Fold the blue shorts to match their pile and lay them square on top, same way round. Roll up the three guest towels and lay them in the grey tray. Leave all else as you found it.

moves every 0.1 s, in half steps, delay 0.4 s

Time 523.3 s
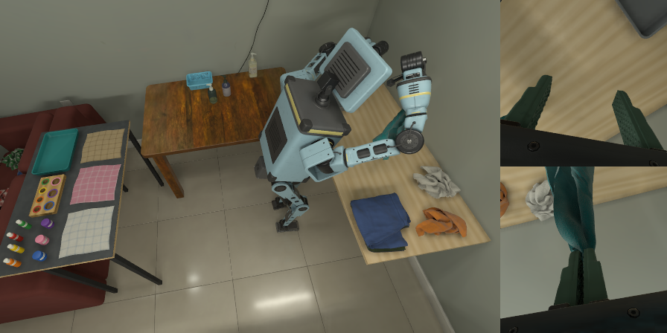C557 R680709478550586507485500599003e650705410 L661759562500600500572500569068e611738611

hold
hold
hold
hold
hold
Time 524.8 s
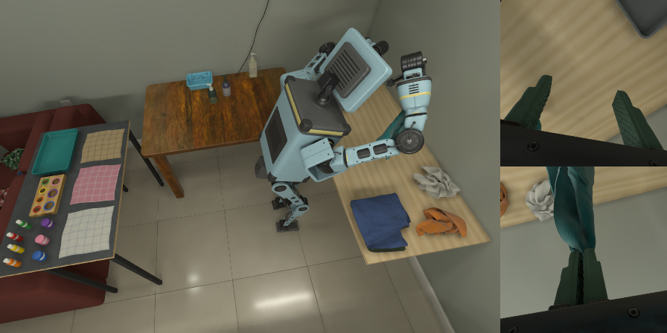C557 R680709478550586507485500599003e650705410 L661759562500600500572500569068e611738611

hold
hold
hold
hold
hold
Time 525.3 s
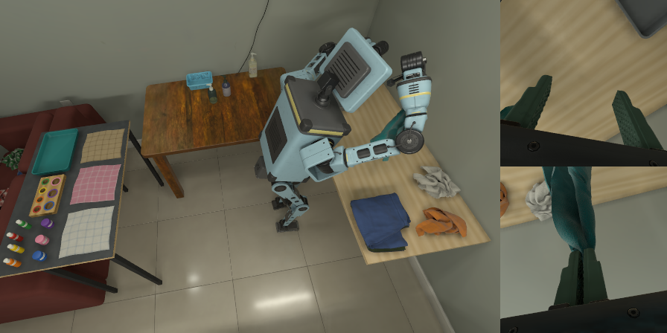C557 R680709478550586507485500599003e650705410 L661759562500600500572500569068e611738611

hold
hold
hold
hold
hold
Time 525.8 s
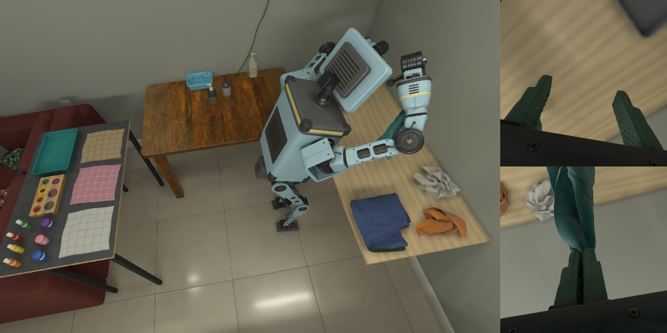C557 R680709478550586507485500599003e650705410 L661759562500600500572500569068e611738611

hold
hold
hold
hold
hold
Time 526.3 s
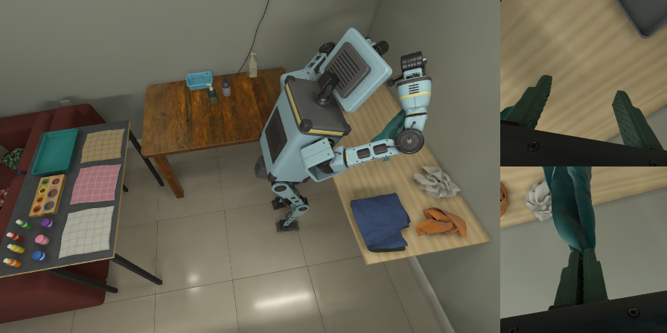C557 R680709478550586507485500599003e650705410 L661759562500600500572500569068e611738611

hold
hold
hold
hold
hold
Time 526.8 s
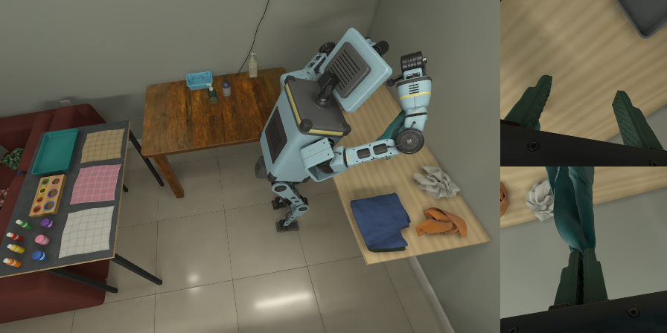C557 R680709478550586507485500599003e650705410 L661759562500600500572500569068e611738611

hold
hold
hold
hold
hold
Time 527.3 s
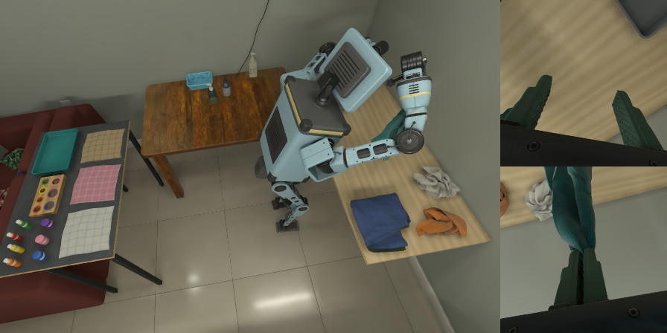C557 R680709478550586507485500599003e650705410 L661759562500600500572500569068e611738611

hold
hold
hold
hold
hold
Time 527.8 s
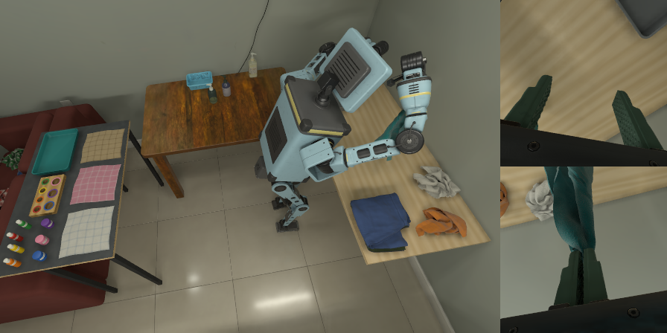C557 R680709478550586507485500599003e650705410 L661759562500600500572500569068e611738611

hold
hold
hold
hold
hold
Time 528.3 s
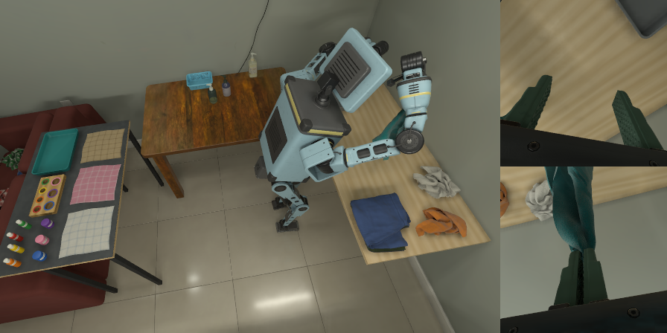C557 R680709478550586507485500599003e650705410 L661759562500600500572500569068e611738611

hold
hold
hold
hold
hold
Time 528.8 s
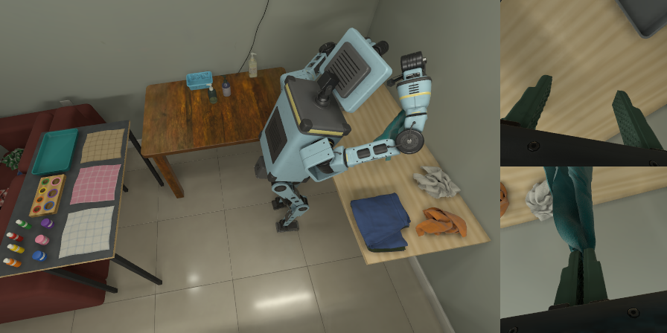C557 R680709478550586507485500599003e650705410 L661759562500600500572500569068e611738611

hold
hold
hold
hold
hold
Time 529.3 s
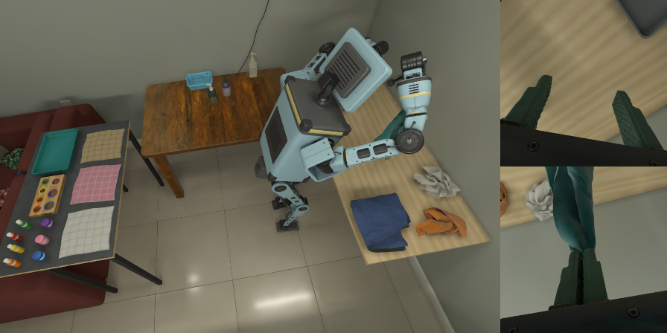C557 R680709478550586507485500599003e650705410 L661759562500600500572500569068e611738611

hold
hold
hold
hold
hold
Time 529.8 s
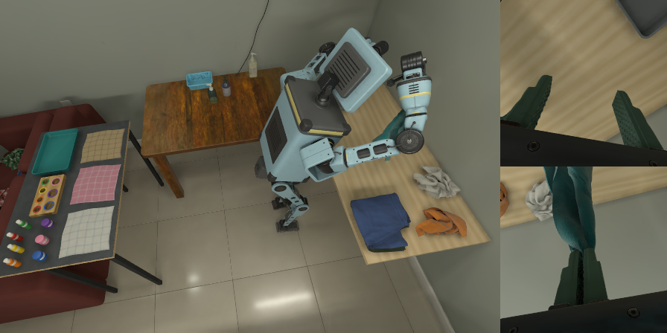C557 R680709478550586507485500599003e650705410 L661759562500600500572500569068e611738611

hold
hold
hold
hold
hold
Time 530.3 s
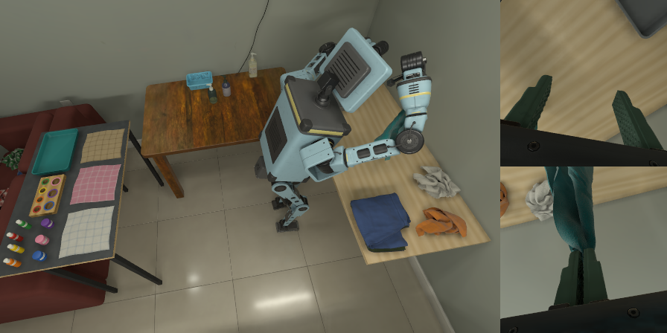C557 R680709478550586507485500599003e650705410 L661759562500600500572500569068e611738611

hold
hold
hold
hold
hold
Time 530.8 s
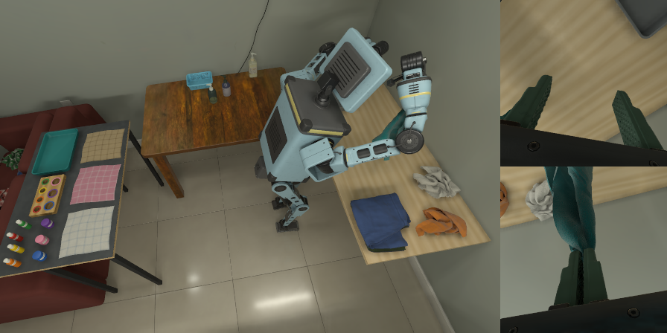C557 R680709478550586507485500599003e650705410 L661759562500600500572500569068e611738611

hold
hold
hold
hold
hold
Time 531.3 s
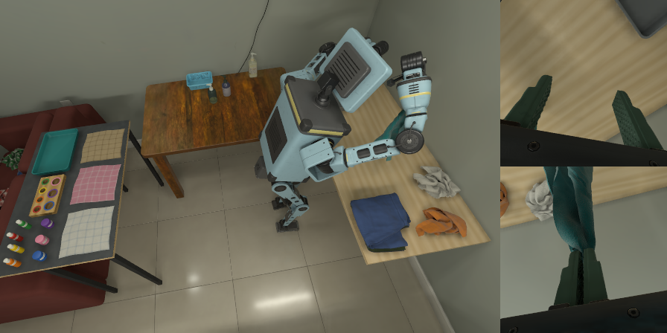C557 R680709478550586507485500599003e650705410 L661759562500600500572500569068e611738611

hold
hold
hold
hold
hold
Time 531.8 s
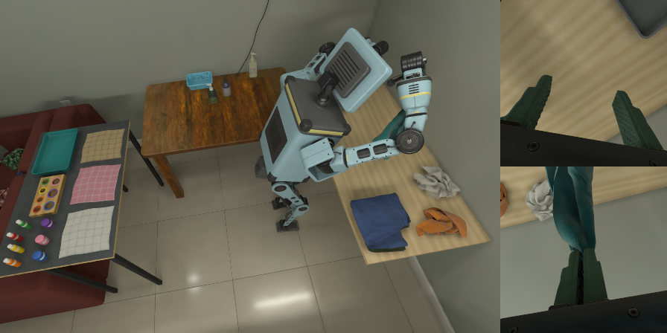C557 R680709478550586507485500599003e650705410 L661759562500600500572500569068e611738611

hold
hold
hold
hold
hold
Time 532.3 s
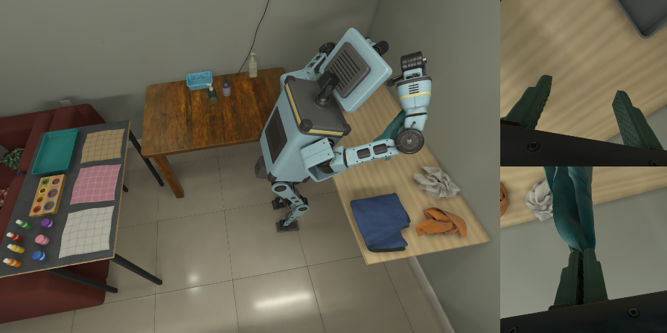C557 R680709478550586507485500599003e650705410 L661759562500600500572500569068e611738611

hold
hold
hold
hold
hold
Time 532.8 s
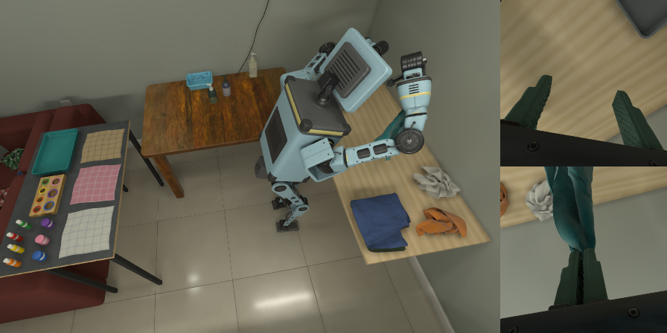C557 R680709478550586507485500599003e650705410 L661759562500600500572500569068e611738611

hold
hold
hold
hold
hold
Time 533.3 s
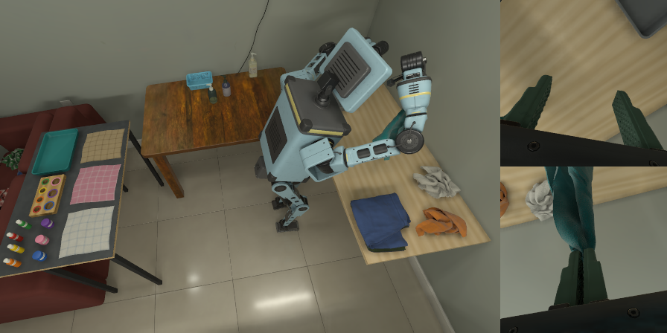C557 R680709478550586507485500599003e650705410 L661759562500600500572500569068e611738611

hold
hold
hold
R478500506e492488497
R455500510e483476493
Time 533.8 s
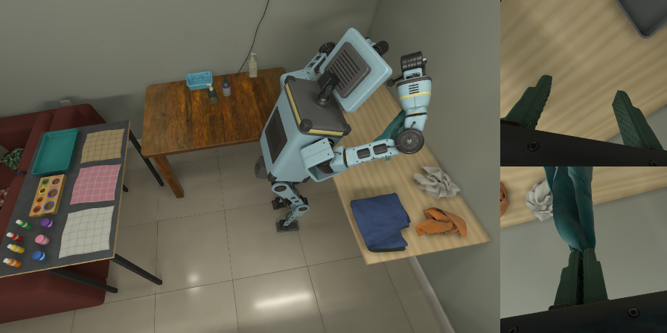C557 R680709478550586507485500599003e650705410 L661759562500600500572500569068e611738611

R448500511500502503500e479470494
R452500513e484478500
R458502513500500503500e491486508
R464504513500500503500
R469502514500500503500
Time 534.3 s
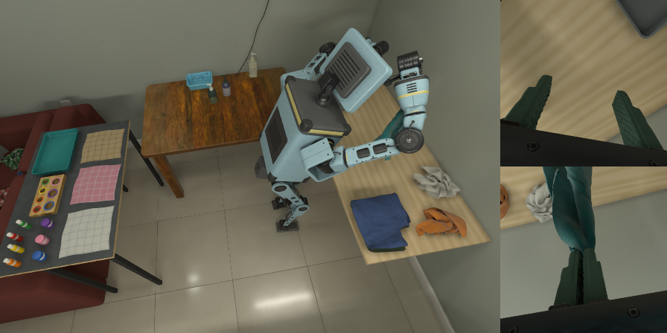C557 R674709480550586507485500599003e647701410 L661759562500600500572500569068e611738611

R475502514500500503500
R488504513e495492510
R501508513e494492502
R513516512e493492498
R526524512500502497500e493492495
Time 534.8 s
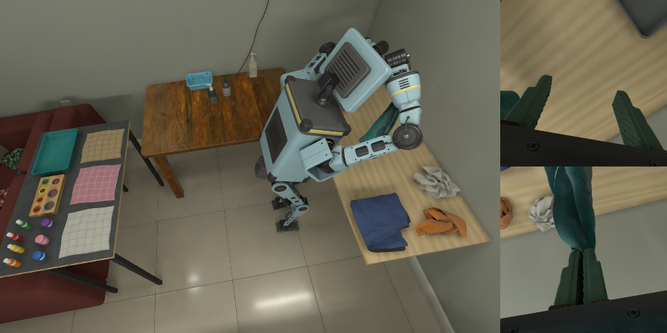C557 R664710483547588507486500599003e646698412 L661759562500600500572500569068e612738611

R537532512e492492491
R543536515e498498494
R547544514501500499500
R549544513502500496500
R547544511
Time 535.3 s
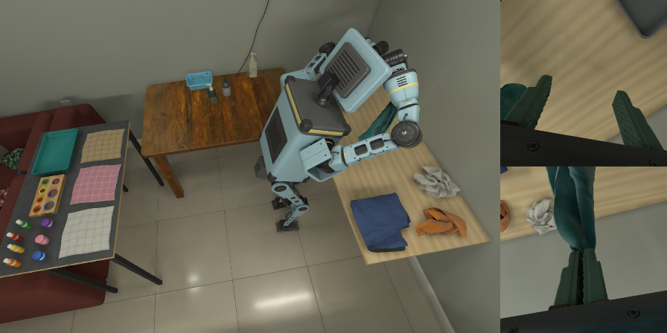C557 R666713486548588506486500599003e644697412 L661760562500600500572500569068e612739611

R542540511
R539540511500500497500
R537540512
R539542511
R538544509
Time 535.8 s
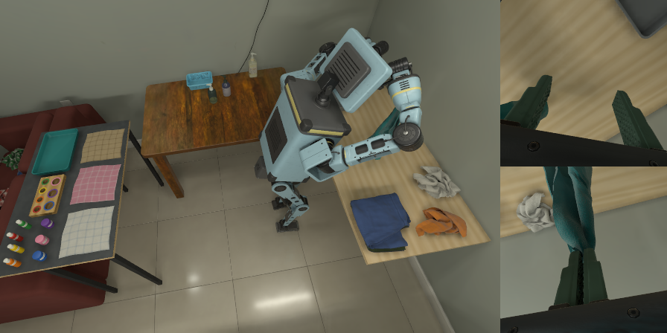C557 R678725490549587507486500599003e647701412 L661760562500600500572500569068e612739611

R538546509500500497500e512520505
R539544508e510516505
R539544508e515528508
R539548508501500499500e521540508
R540546510
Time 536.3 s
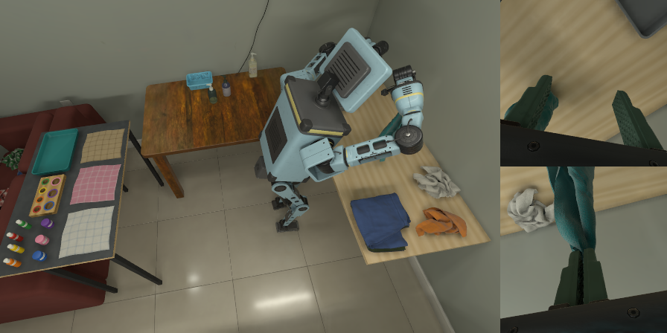C557 R689737493550586507486500599003e652708415 L661759562500600500572500569068e612738611

R539542508500500497500
R539548505
R541546504500502497500
R542544505
R541544507500500497500
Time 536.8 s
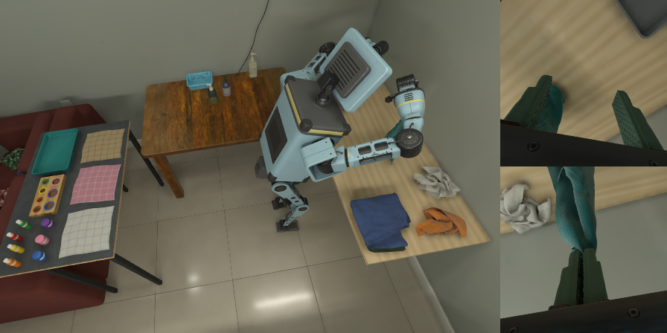C557 R700749496552585508486500599003e656716417 L661759562500600500572500569068e611738611

R541544507502500496500
R541542504
R540542502500500497500e506520513
R539544505500500497500
R538542507
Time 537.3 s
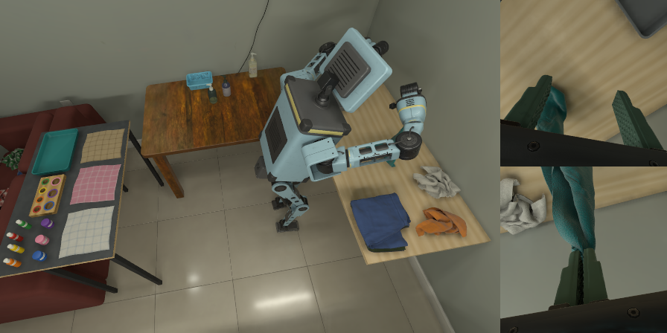C557 R712764498553584507486500599003e660725420 L661759562500600500572500569068e611738611

R537540505500500497500
R535542504500500497500
R534542505500500497500
R532540503500500497500
R532540503500500497500
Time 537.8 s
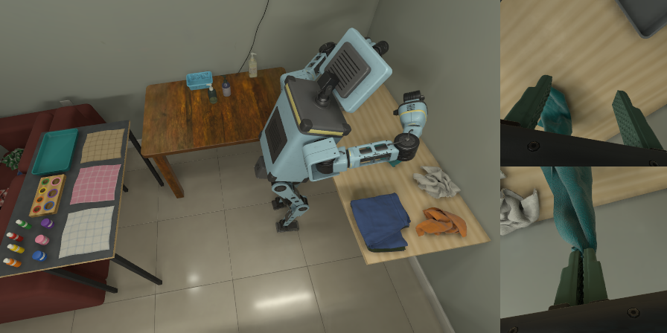C557 R722774499555583508486500599003e661731424 L661759562500600500572500569068e611738611

R531540505502500496500
R530540503
R527538503500502497500e499518520
R525536504
R524534503500500497500
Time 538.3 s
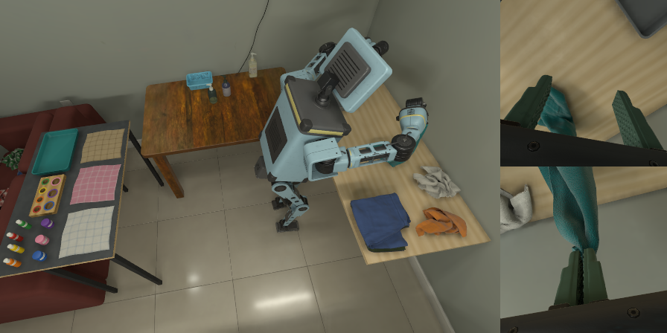C557 R732787500557582508486500599003e662740429 L661759562500600500572500569068e611738611

R524536503
R523534501500500497500
R521532503500500497500
R520530501
R518532503500500497500
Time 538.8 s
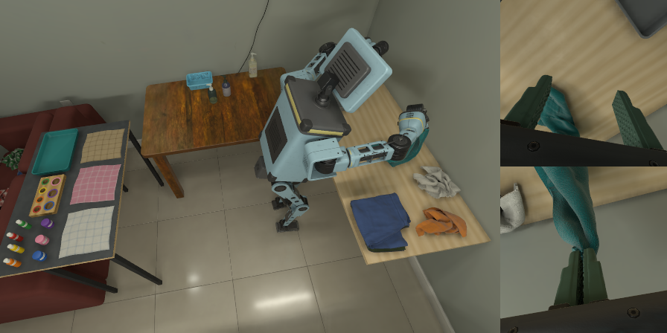C557 R739796502559581508486500599003e662745434 L661759562500600500572500569068e612739611

R517528504
R515526502
R508514501
R503506500
hold
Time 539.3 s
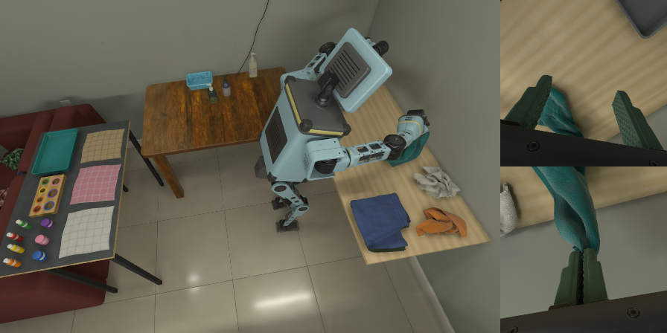C557 R745806502560579509486500599003e661752440 L661759562500600500572500569068e612738611

hold
hold
hold
R500502500 L500502500
R499518499e505526493 L503514500e504514502
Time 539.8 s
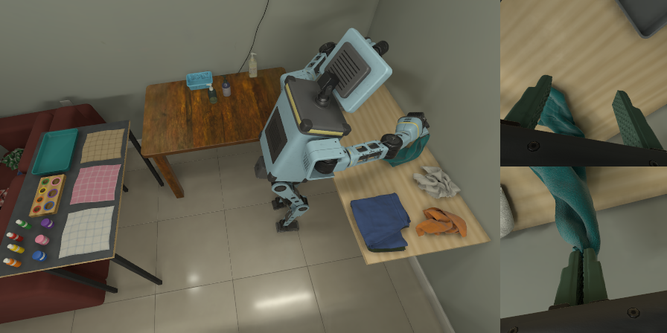C557 R747809502561579509486500599003e660755443 L661759562500600500572500569068e612738611

R497540500e511562485 L503534500500500503500e508532503
R499558499500502503500e515586484 L503550500e509544508
R503554500e514594485 L501552501e508546509
R501546499e512590487 L499546501e507546507
R500536500e509580489 L497538500e505542506
R501532501500500497500e506574495 L499536499e505540506
R503534500e503574497 L499536499e505540503
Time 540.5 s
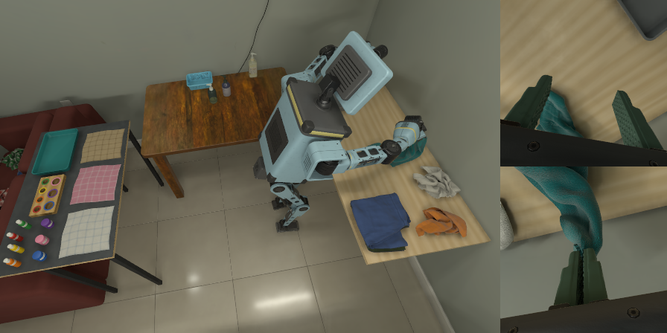C557 R746818503559580508486500599003e661767441 L662767562499600499572501569068e613745612

R501532499e501574501 L500534500e505540503
R501522499500500497500e500570506 L499526501500500497500e504536502
R503508500e494554511 L497512500e501522501
R501496501e495526512 L499500499
R499496501e495506507
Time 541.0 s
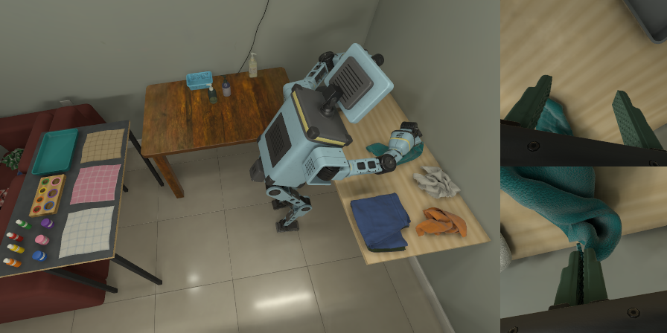C557 R747829502560580509486500599003e664790439 L662779562499600500572501569068e615757613

Re499502501 L500502500
hold
hold
R500500500500500500540
R500502500500500500540
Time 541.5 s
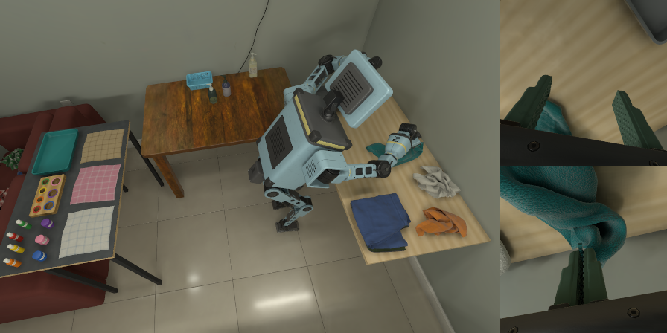C557 R747831502561579509486500599003e663801441 L661782562500600500572500569068e615762614

R500502500500500500535
hold
hold
hold
hold
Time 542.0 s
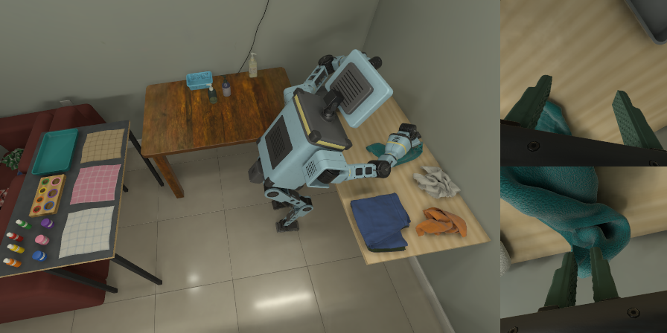C557 R747831502561579509486500599023e663801441 L661782562500600500572500569068e615762614

hold
hold
hold
hold
hold
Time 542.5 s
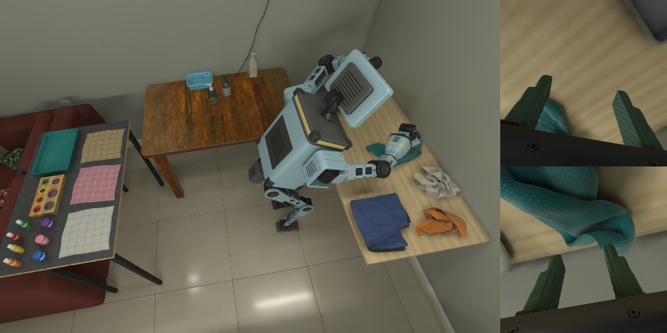C557 R747832502561579509486500599044e663801441 L661782562500600500572500569068e615762614

hold
R499490499 L503502495500494500500
R495478497499500501503 L505504490500488500500e502488496
R492472494500500503500 L505506488500486500500e500486497
R489472494 L505506488500484500500e502486496
R489470494500500503500 L507506486500484500500e503486495
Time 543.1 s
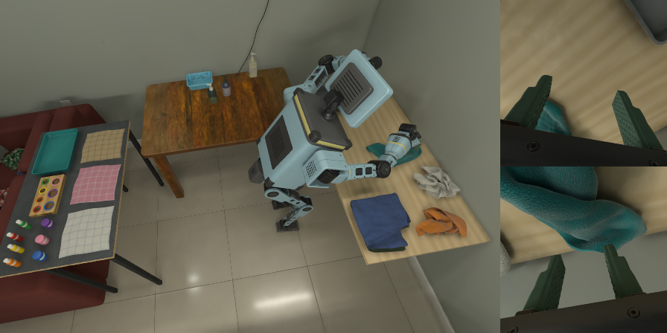C557 R747832502561579509486500599044e663801441 L661782562500600500572500570068e615762614

R488468492500500503503 L508506485500482500500e505486493
R485472489498502504500 L507508483500482500500e502484496
R484470488500504506500 L504506483500482500500e499478496
R481472485499506508500 L504506483500484500500e500480494
R477474480499508511500 L505508482500484500500e505488493
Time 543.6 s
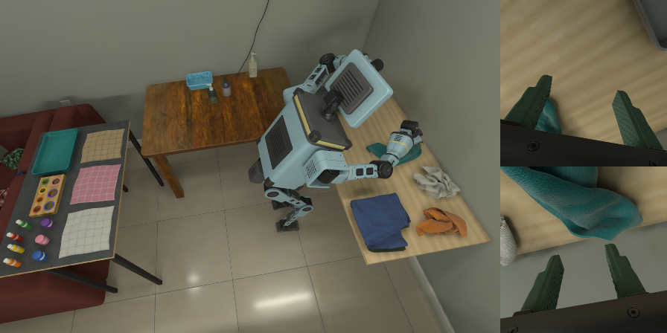C557 R744824501559580509486500599050e664799439 L663784559500600500561500579068e616758613

R475470477501510513500 L507506483500484500500e509490489
R469472471500512516503 L507508483500484500500
R468472467499512514500 L505508482500484500500
R467470465499512514500 L504506480500486500500
R466476461500512516500 L504508480500484500500
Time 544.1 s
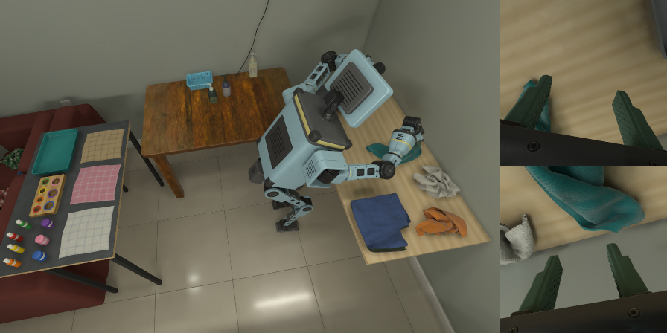C557 R739815496554584505491499600050e665796436 L665786554500600500547500588068e617754611

R463478461500512516500 L504508480500484500500
R461480459500514516500 L504508480500484500500
R463482461500514516503e504490475 L504510480500484500500
R464488465500512516500e510470457 L504510478500484500500
R465490467500514516500e511458443 L504510478499486499500
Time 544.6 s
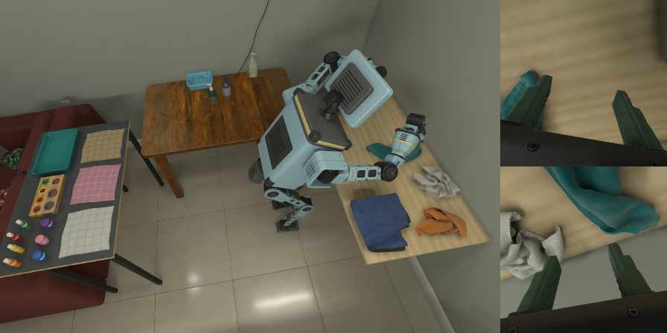C557 R730808487542591500502499600053e666794432 L666788549500600500533500595068e620753608

R465494467503516516500e509458444 L504510478499486499500
R465494469505516514500e504466451 L503512476500486500500
R466494471505516514500e501470456 L503510476500488500500
R468496472506516516503e501474462 L504510478499488501500
R469498474506516516500e499480466 L504512478500488500500
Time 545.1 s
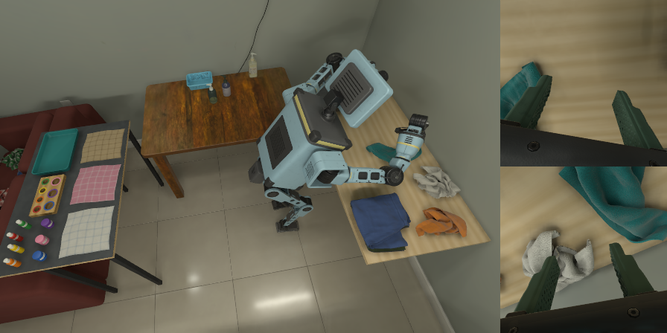C557 R720804476528596496516500599056e668789422 L667790543500600500518500598068e623753605

R470496475505514514500e496482466 L503512479500490500500
R472496477503514513500e496484469 L501510477500490500500
R472498477503514513500e496488471 L503512479500490500500
R473500478504512510500e496494474 L504512480500490500500
R477498480504512510500e493494471 L504510480500492500500
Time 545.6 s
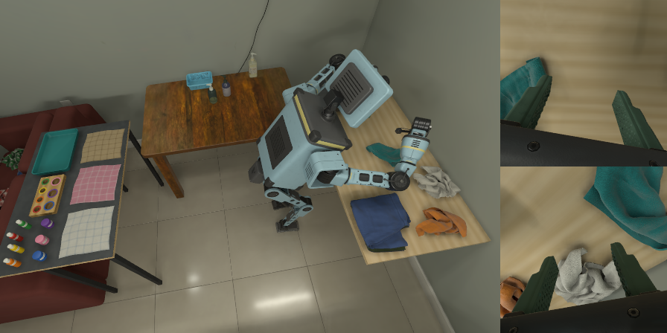C557 R711803469514599497531499595059e669782410 L668793537500600500506500600068e627753601

R478500482504510510500e494494476 L503508482500492500500
R481498485502510509500e494496478 L502508485499492499500
R488500492 L501506492
L499502499
hold
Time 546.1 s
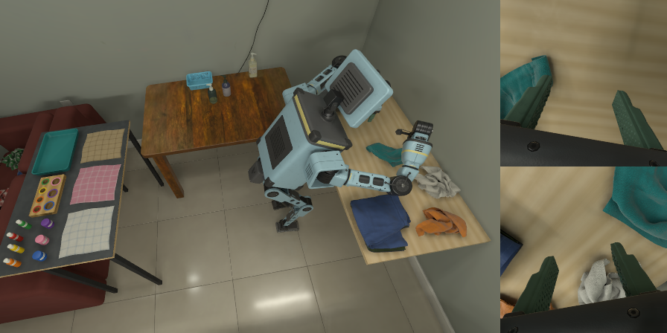C557 R703802462502600499543500590059e667778400 L669796531500600500496500600068e631753596

hold
R501502501501502501500 L501500499500494503497
R503504503501506501500e499492496 L503502500500486503500
R503506503500508500500e500486497 L503502500499484501500
R503504503500508500500e499488496 L503502500497484503500
R503506503501510501500e499490496 L501504499498482504500
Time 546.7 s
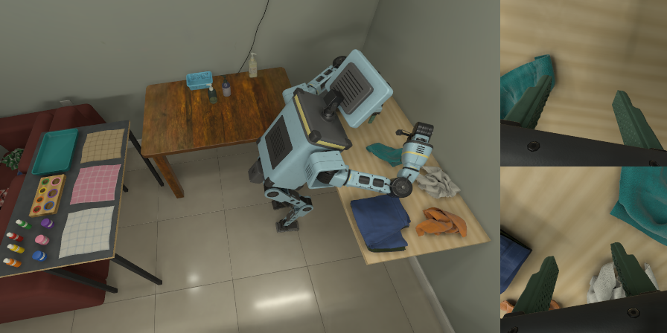C557 R701802461500600500546500589059e667778399 L669797529500600500495500600068e631753596

R504506504501510501500 L501504499498482504500
R504508504500510500500e500494500 L503504497499480501500
R504508504500510500500e499488496 L504504499499480501500
R503506503500510500500e499488496 L504504499497478503500
R503506503501510501500e500494500 L503506497497478503500
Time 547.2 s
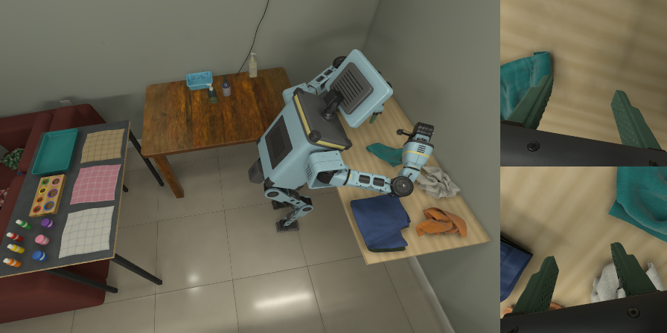C557 R702803462499600500552500585059e666776398 L670798529497600498480501598065e632753596

R504508504501512501500e499492499 L504506496498478504500
R505512506500512500500e499490499 L504508496498476504500
R504510504500512500500e500492500 L504508496498476504500
R504510504501512501500e500494500 L506508498497476503497
R505510506503512500500 L507508496497474503500
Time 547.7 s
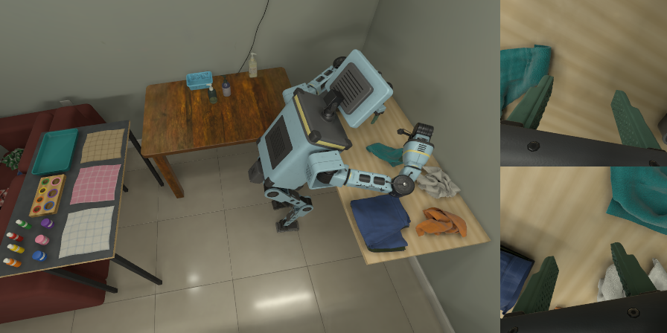C557 R703805463499600501560500580059e667773398 L671799529496600496461502592065e632754596

R505512506503514500497 L507510493498472504500
R504512504500514500500 L507512493497474505500
R505512506500514500500 L507512493496474504500
R504512507501514501500 L507512493497472503500e500500500
R504514507501514501500 L507512493498472504500e500494497
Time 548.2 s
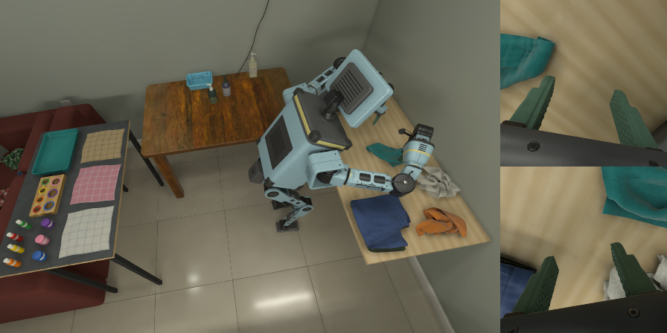C557 R704808464498600502569500572059e667772398 L672801528493599492440502580062e632754595

R505514506501514501500 L509512492498472504500e503504497
R505514506500512500500 L510512494497472503500e503510500
R505514506500512500500 L510512494494472502500e498506504
R504516507501514501497 L509514492493472504497
R505514506504512502500 L509514489490474501500
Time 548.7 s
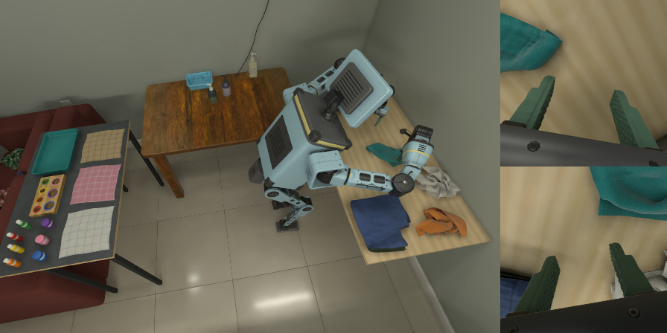C557 R705812466498600503579500562056e667774400 L674804526492599488421501561062e633755594

R507512507504510502500 L512514489487474498500
R505516506503512500500 L513516488486474499500
R505516509503512500500 L512518487486474499497
R505516509504510502500 L514520485486476499500
R504516507504510502500 L514520485486476499500
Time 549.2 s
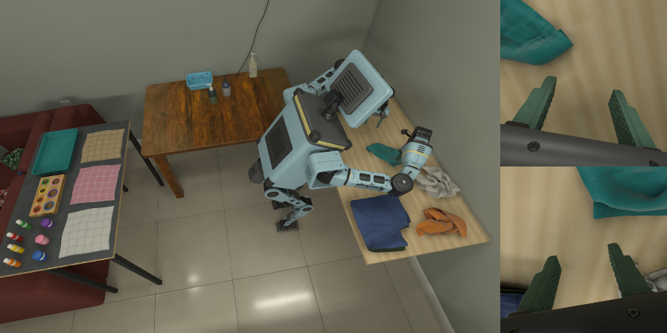C557 R707816468497600504585500552053e667776401 L677808523493598480408501538059e633758595

R505516506503510500500 L514520485486474499500
R505516506503510500500 L514520485486476499500
R505518509504510502500 L515522484487476498500
R505518509504510502497e500504503 L517522483489476499497e498510504
R505516506503510500500 L515522484489478499500e500508500
